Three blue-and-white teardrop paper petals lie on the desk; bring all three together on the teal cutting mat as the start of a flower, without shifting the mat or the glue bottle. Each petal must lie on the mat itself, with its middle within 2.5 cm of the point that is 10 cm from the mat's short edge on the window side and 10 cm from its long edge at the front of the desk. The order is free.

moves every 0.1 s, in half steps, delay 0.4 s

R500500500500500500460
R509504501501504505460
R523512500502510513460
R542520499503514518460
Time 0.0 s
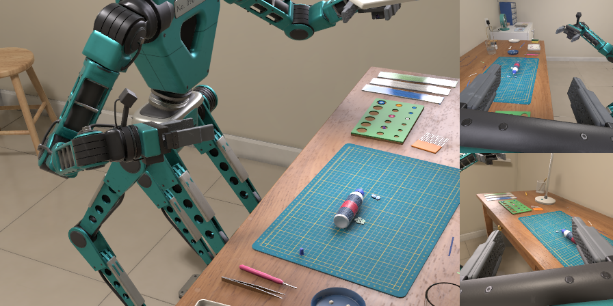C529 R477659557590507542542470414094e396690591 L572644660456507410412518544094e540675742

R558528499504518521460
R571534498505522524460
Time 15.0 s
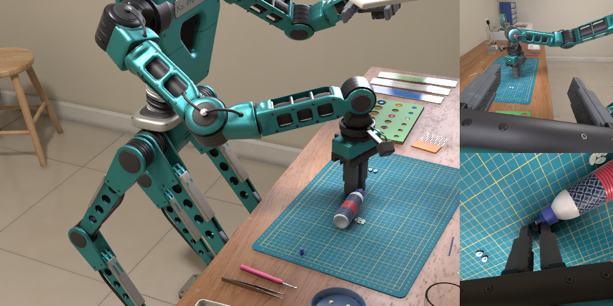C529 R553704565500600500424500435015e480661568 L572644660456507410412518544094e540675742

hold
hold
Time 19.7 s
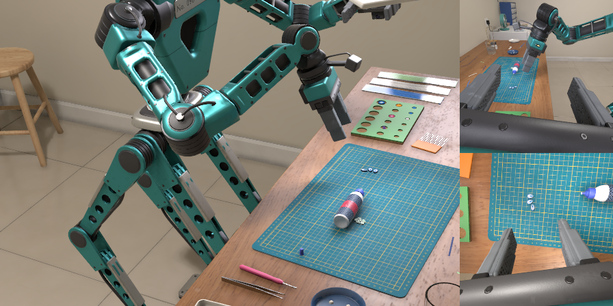C529 R550680586540591489471501404060e469660559 L572644660456507410412518544094e540675742

hold
hold
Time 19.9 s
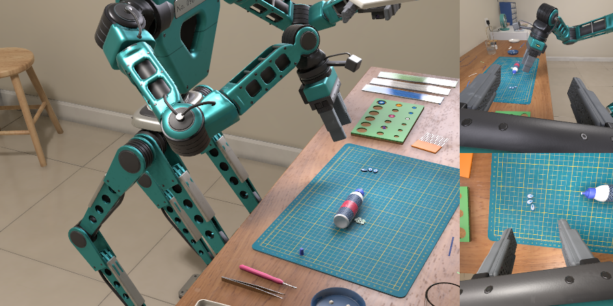C529 R550680586540591489471501404060e469660559 L572644660456507410412518544094e540675742

hold
hold
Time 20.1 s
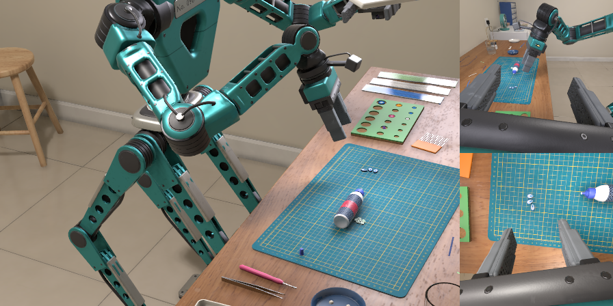C529 R550680586540591489471501404060e469660559 L572644660456507410412518544094e540675742

hold
hold
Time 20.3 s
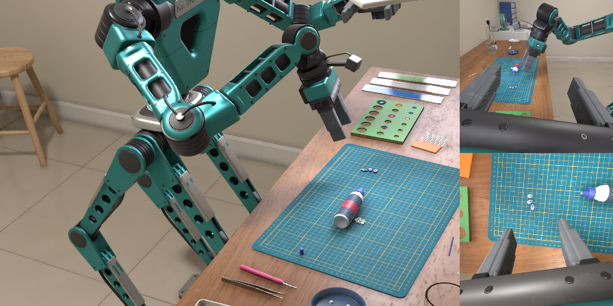C529 R550680586540591489471501404060e469660559 L572644660456507410412518544094e540675742

done
